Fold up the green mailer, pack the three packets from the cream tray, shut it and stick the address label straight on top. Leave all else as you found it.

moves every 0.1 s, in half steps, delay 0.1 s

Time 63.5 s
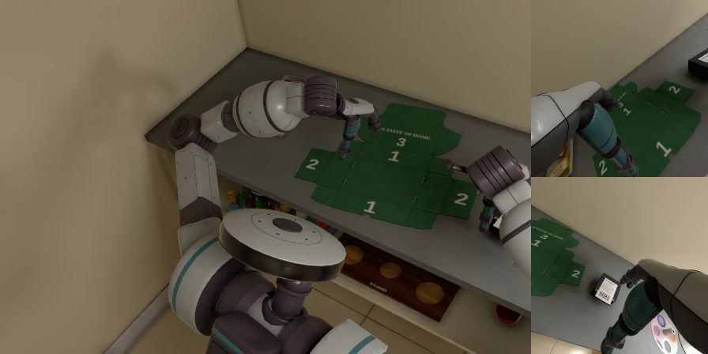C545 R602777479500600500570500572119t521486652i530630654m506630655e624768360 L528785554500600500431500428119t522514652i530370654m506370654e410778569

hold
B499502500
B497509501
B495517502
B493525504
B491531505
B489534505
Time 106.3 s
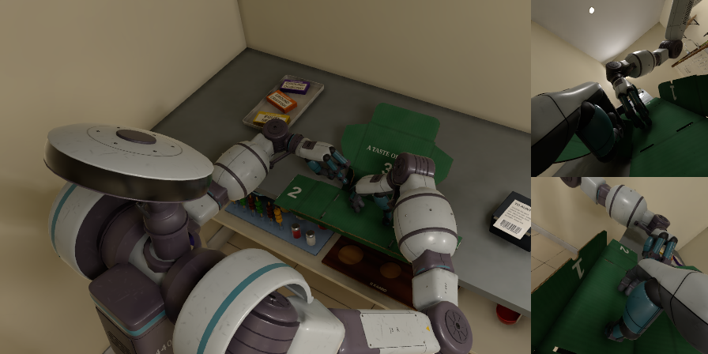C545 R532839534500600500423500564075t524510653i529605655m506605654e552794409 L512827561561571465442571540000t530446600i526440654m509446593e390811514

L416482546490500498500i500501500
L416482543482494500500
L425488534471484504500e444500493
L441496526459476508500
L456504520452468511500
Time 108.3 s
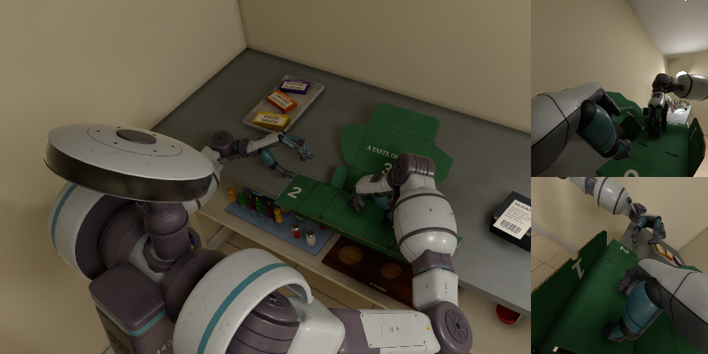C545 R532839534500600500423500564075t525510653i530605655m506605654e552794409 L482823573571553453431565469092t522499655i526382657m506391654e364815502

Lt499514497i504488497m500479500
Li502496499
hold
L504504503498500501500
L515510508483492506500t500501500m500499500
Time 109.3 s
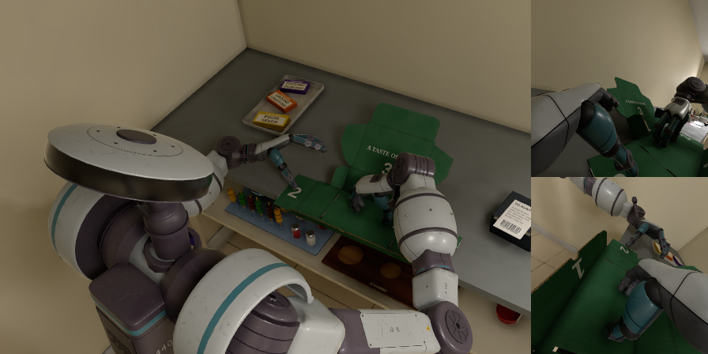C545 R532839534500600500423500564075t525510653i530605655m506605654e552794409 L491829576573543448433534434119t521514652i530370654m506370654e362814503

L546538494453474518500
L555536481466480513500
L566532466481488507500
L570528457
L567520459
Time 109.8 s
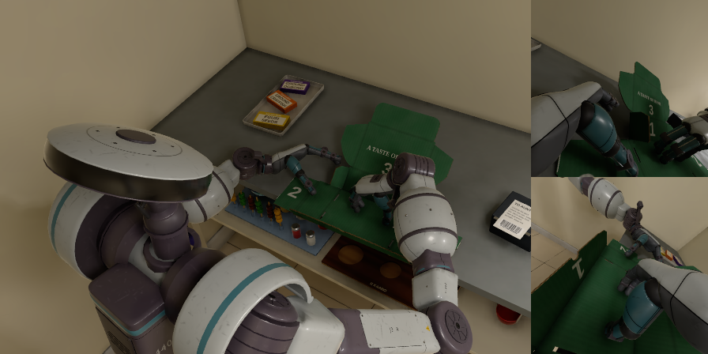C545 R532839534500600500423500564075t525510653i530605655m506605654e552794409 L504836570577537447441508420119t521514652i530370654m506370654e363815502

L559512465
L551508469
L548506471t500498501i500501500m500501500e518504500
L533504472502502499500t500494501i500504501m500504500
L513500473504502498500t500492501i500507501m500508500
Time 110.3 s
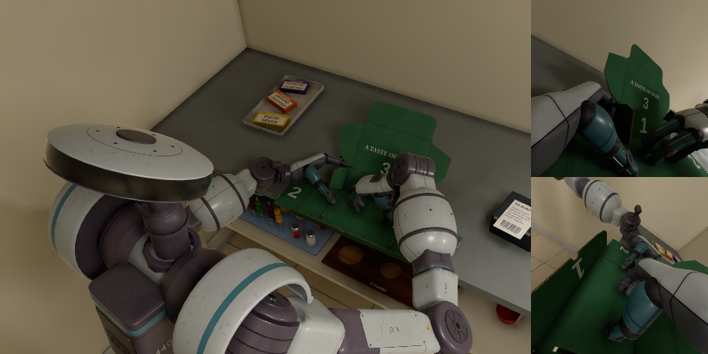C545 R532839534500600500423500564075t525510653i530605655m506605654e552794409 L516837561577537448441509420118t521511653i529373654m506371654e369817501

L498500470505504497500t500499500i500507500m500510500
L493498470507504496500i500505500m500505500
L495498473509504495500i500505500m500505500
L499500476509504495500t500490502i500504501m500502500
L504498478510506493500t500477503i500511502m500506500
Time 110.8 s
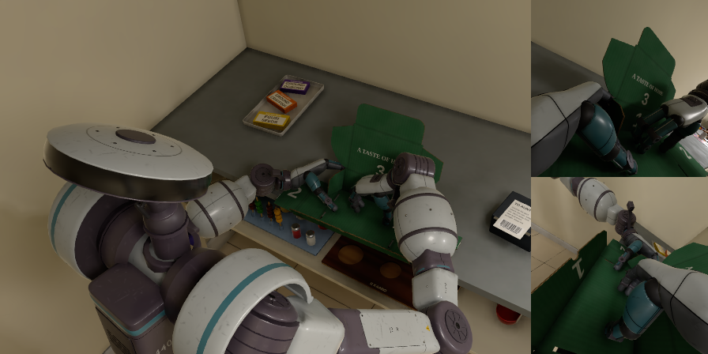C545 R532839534500600500423500564075t525510653i530605655m506605654e552794409 L515836554577538448440516422105t521507653i529382655m506382654e366819495

L507498478510506493500t501468502i500517502m500508500
L510500477512506492500t501475500i501515501m500507500
L513498477512508494500t501485498i501511499m500507500
L512506480511508494500t500497499i501507499m500506500
L512518485506506499500t500505499m500506500
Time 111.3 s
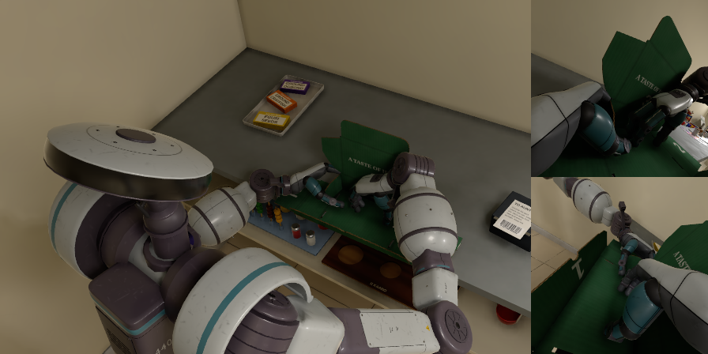C545 R532839534499600501423499564076t525508653i530603654m506604654e552794409 L515836550578536448439526426062t522476654i528394655m506393654e369822489

L510530488t499510500i502504500m500502500
L507534492t499510500i501502500m500499500
Ri500501500 L505532493t499508500i501501500m500498500
R502526499 Lt496510499i500501500m500498500
R512500489505500504500 Lt492512499i500501500m500498500
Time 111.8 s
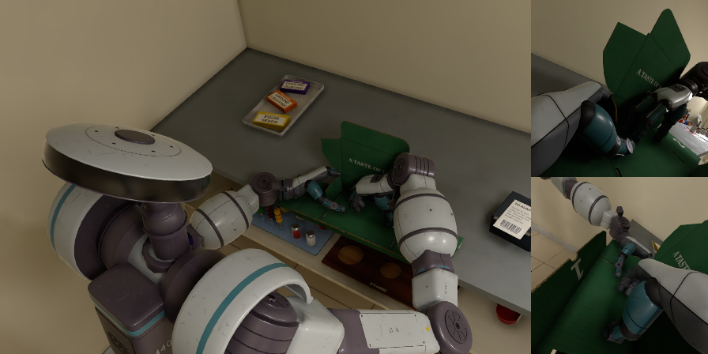C545 R532839534500600500423499564077t525507653i529604654m506605654e552794409 L516839549577536447437527427067t530480654i530391655m506393654e371823489

R527466477509504509500 Li500501500
R550440458520508517500t498502500i500501500 Lt491513500i500501500
R568430440526512525500 L503512494
R581448422529516530500 Lt489513500m500499500
R585460420531520534500
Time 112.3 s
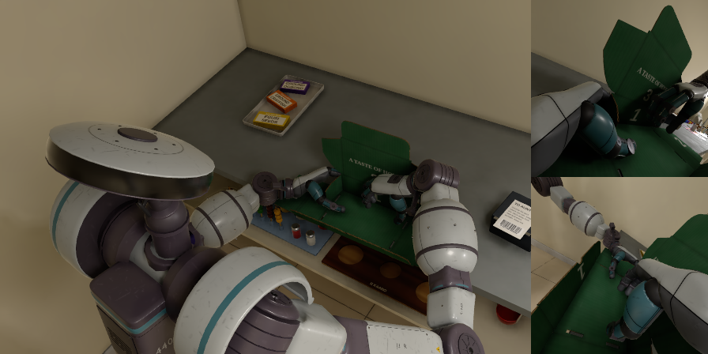C545 R544827523485598516430479568074t521511653i530605655m506605654e556796390 L516840549576537447437526427070t532482653i530392655m506392654e370823489

R593476427530524532500 Li500499500
R598492436525526530500 Lt490511500
R605506441522530529500
R607512445521532527500
R600518450517530525500
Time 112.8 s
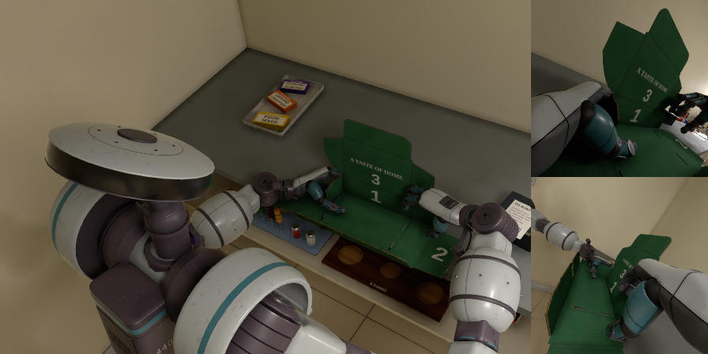C545 R570823507468584544460446574074t521511653i530605655m506605654e552802368 L516840549576537447437526427073t532484653i530391655m506391654e371823489

R584516459515526519500
R556512473509516513500
Re497502486
hold
R500506500499502498500
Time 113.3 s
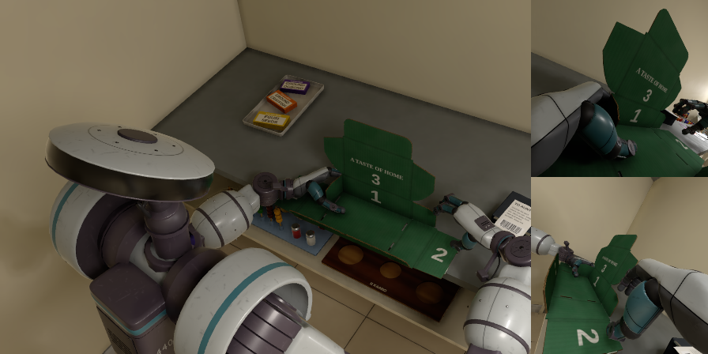C545 R579825502466578552471439574074t521511653i530605655m506605654e549804363 L516840549576537447437526427073t532485653i530391655m506391654e371823489

R500504500
hold
Rt502501500i500502500
Rt526510501i501514499m500508502
Rt557542491i503532493m500527503
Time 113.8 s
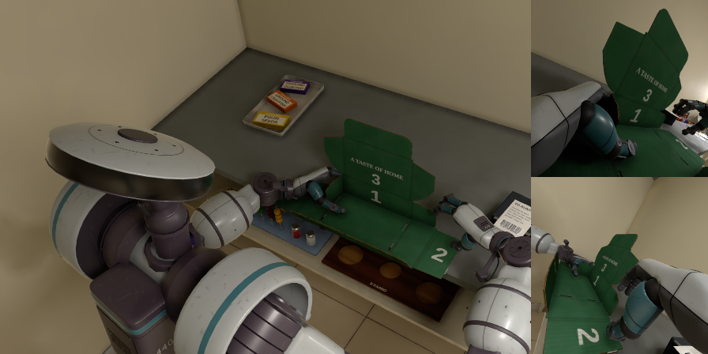C545 R579825502467579552471439574076t539517654i530615654m506611656e549804362 L516840549576537447437526427073t532485653i530391655m506391654e371823489

Rt565570470i506554478m500555493
Rt537587449i506550473m501570471
Rt492579447m501544477
Rt478548466i502512489m501518486
Rt486517489i501506494m500507493
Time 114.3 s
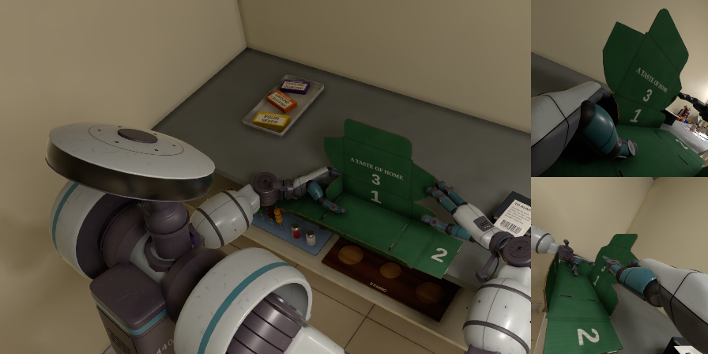C545 R579825502467579552471439574032t578625593i537672625m507682633e549804362 L516840549576537447437526427073t532485653i530391655m506391654e371823489

Rt497496504i495486513m499490507
Rt496478515i488447532m499440524
Rt483462516i490408531m500387500
Rt468450505i495410513m503393451
Rt463454493i499446499
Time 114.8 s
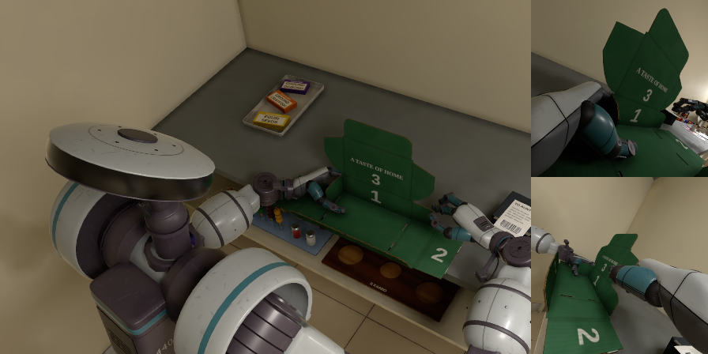C545 R579825502467579552471439574000t558588610i525585659m506569630e549804362 L516840549576537447437526427073t532484653i530391655m506391654e371823489

Rt473468491
Rt486484494m500497491
Rt495498495i501496499m500499494
R506508512499500503500t498499498i501496499m500500496
R527526544498502505500t498499498i501497499
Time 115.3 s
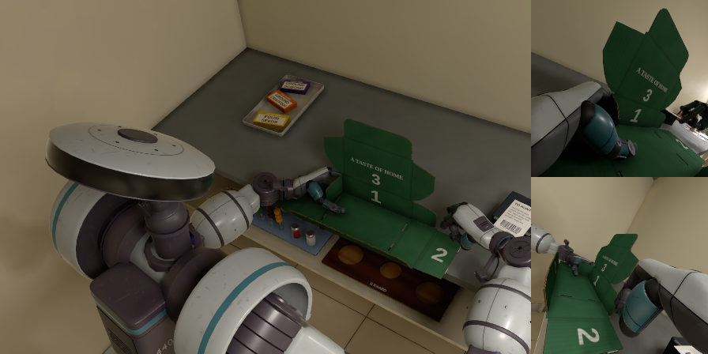C545 R579825503467579552472439574000t532556601i525565655m508554594e549804363 L516840549576537447437526427073t532484653i530391655m506391654e371823489

R541542576497502506500i500497499
R536546587499502507500i500496499
R513538577501504506500
R477526555505504506500
R451512532510504502500
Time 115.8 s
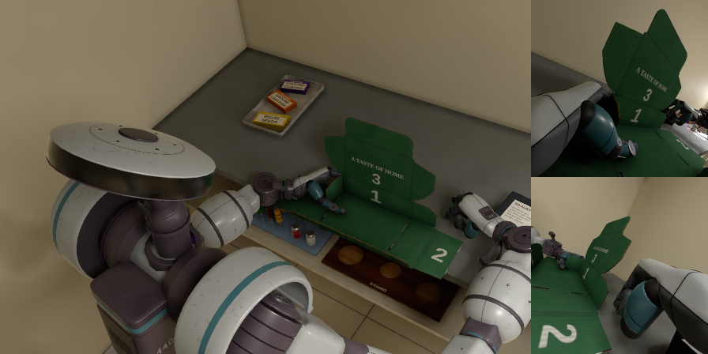C545 R582834521462575554477436573000t530555600i526560654m508554593e548805384 L516840549576537447437526427074t533485653i530391655m506391654e370823489

R442506510515500494500
R449502493518496486500
R459502478520492478500e474522464
R464502469522490473500
R465502466522488468500
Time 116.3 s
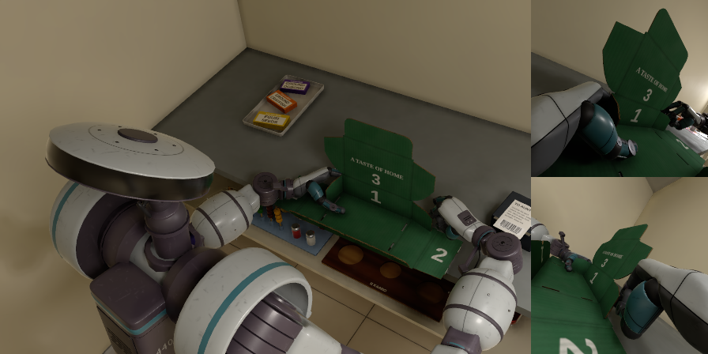C545 R572834519470572563465430563000t530555600i526560654m508554593e540811377 L516840549576537447437526427074t533485653i530391655m506391654e370823489

R458502470522486468500 Lt489508500i500501500
R451500478520486469500 Lt487513500i500498500m500497500
R443502486516484474500 Lt484519499i500494500m500493500
R439502500510482484500 Lt482523498i500493500m500493500
R440502515505482493500 Lt480524497
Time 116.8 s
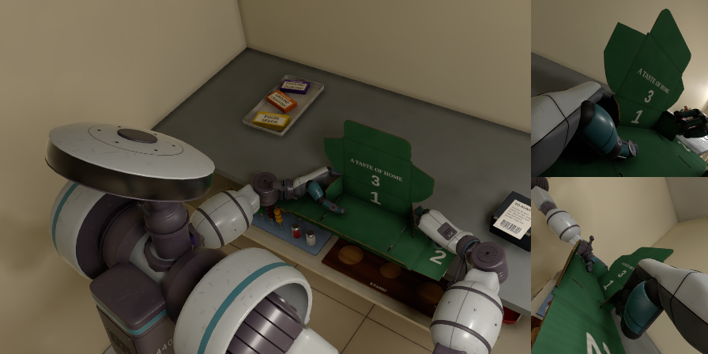C545 R558834514478567570441433545000t530555600i526560654m508554593e534816370 L516839549577537447437526427086t533491654i530385655m506385654e371823489

R445504533499482503500i500499500 Lt478524495
R456504545495482507500 Lt476524494
R474500550491486509500 Lt474523494
R484500551493488508500e520484560 Lt472522493
R492500549494490505500 Lt470522492
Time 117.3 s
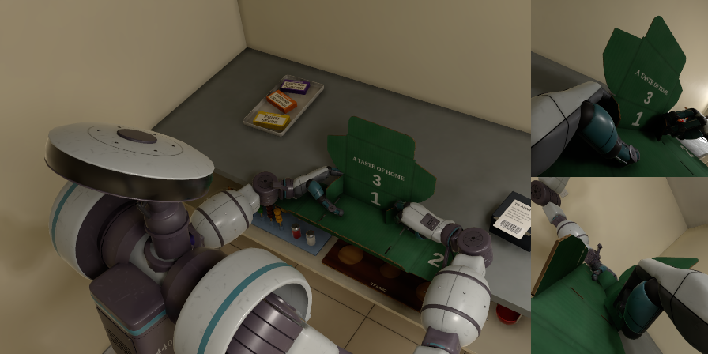C545 R549834523466568565439432540000t530555600i526558653m508554593e535814383 L517839549577536447438525426093t531498654i530384655m506384654e370823489

R494502546496492505500 Lt468521491
R499500528 Lt467522490
R504498503498498501500 Lt466521490
R509494470 Lt465520490
R520488447
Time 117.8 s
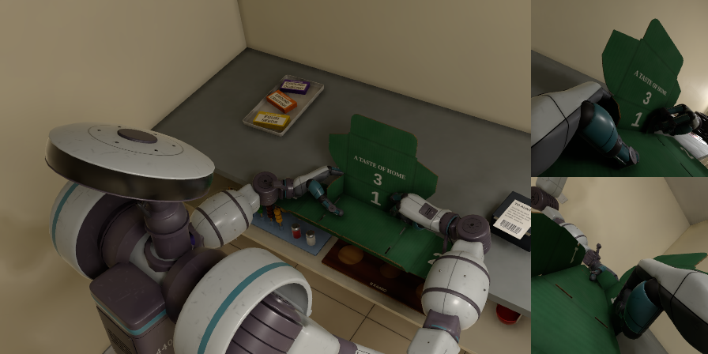C545 R549834527462569562439431539000t530555600i526559653m508554593e537812388 L517838549577536447438524425094t529498654i530384655m506384654e370823489

R536488434 Lt465520489
R549488434498498501500 Lt466517490
R558490429496494502500 Lt467515490
R559494422496490505500 Lt470512491
R554496409494486505500e536472457 Lt471511492
